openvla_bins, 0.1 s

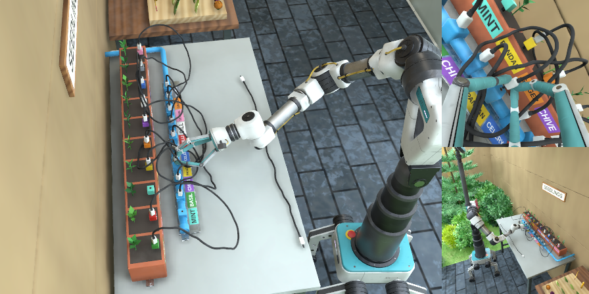R -158 39 1776, -91 41 6, -39 -91 17, 9, tips 0 -14 198, -5 7 193, -10 4 197. Base. Camera 2294, 0 -62 -78

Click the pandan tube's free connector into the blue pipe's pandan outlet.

128 129 130 128 128 128 64 128 128 128 128 128 128 128 128 128 128 128 128
